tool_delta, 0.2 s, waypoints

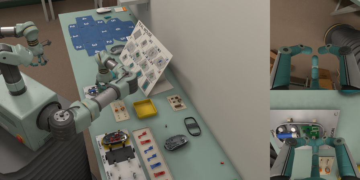R -162 1148 1176, -1 100 2, 98 1 -20, 0, tips 0 -5 132, 6 5 132, -5 4 132. L -557 1042 1278, 0 100 0, 94 0 -33, 18, tips 0 17 133, 14 -9 133, -15 -9 132. Base. Camera 1175, 1 70 72, 100 -1 0

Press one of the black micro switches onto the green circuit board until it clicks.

R500501501500499500531t500524477i471482463m528483463 L501500500500500500501t500500500i501500500m500500500 B500500500
